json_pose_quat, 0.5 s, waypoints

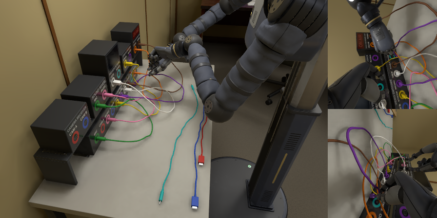R 528 -200 78, 75 5 -66, -7 100 0, 0, tips 15 38 126, 17 54 126, 6 43 74, -10 41 65, -22 39 59. L 491 -66 171, 63 42 -65, -56 83 -1, 15, tips 15 -26 124, 15 -68 125, 6 -43 74, -10 -41 66, -22 -39 60. Base. Camera 266 829 673, 15 -78 -61, -98 -18 0
{"right": {"position": [0.528, -0.200, 0.078], "rotation": [0.414, -0.031, 0.910, 0.014], "gripper": 0.000, "thumb": [0.015, 0.038, 0.126], "index": [0.017, 0.054, 0.126], "middle": [0.006, 0.043, 0.074], "ring": [-0.010, 0.041, 0.065], "little": [-0.022, 0.039, 0.059]}, "left": {"position": [0.491, -0.066, 0.171], "rotation": [0.399, -0.268, 0.869, 0.119], "gripper": 0.015, "thumb": [0.015, -0.026, 0.124], "index": [0.015, -0.068, 0.125], "middle": [0.006, -0.043, 0.074], "ring": [-0.010, -0.041, 0.066], "little": [-0.022, -0.039, 0.060]}, "base": [0.000, 0.000, 0.000]}

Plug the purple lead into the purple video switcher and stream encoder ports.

{"right": {"position": [0.527, -0.201, 0.083], "thumb": [0.016, 0.058, 0.119], "index": [0.020, 0.035, 0.119], "middle": [0.006, 0.043, 0.068], "ring": [-0.010, 0.041, 0.060], "little": [-0.020, 0.040, 0.055]}, "left": {"thumb": [0.015, -0.025, 0.124], "index": [0.015, -0.067, 0.125], "middle": [0.006, -0.044, 0.074], "ring": [-0.010, -0.041, 0.065], "little": [-0.021, -0.039, 0.060]}}
